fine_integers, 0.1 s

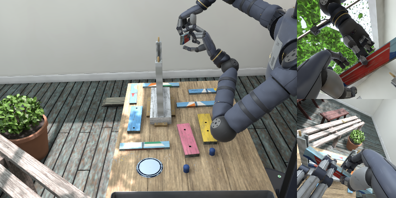R 488 -103 358, 2 23 -97, 100 -2 1, 7, tips 16 36 125, 24 58 126, 6 58 125, -10 43 56, -22 42 51. L 478 -45 360, 100 -4 0, 1 24 -97, 56, tips 15 -12 124, 23 -82 125, 7 -83 125, -10 -41 66, -21 -39 60. Base. Camera 328 1102 779, 24 -81 -53, -97 -25 -5
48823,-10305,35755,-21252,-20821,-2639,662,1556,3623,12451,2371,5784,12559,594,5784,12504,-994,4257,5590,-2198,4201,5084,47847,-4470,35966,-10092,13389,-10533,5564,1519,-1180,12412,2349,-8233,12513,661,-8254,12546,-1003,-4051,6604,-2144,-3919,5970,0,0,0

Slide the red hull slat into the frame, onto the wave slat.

48817,-10305,35774,-21250,-20822,-2640,0,1838,5543,11747,2154,4616,12131,546,4863,12085,-1006,4281,5584,-2162,4202,5073,47830,-4471,35967,-10093,13386,-10533,4930,1519,-1780,12412,2349,-7733,12513,661,-7754,12546,-1005,-4055,6609,-2117,-3920,5980,-7,0,5
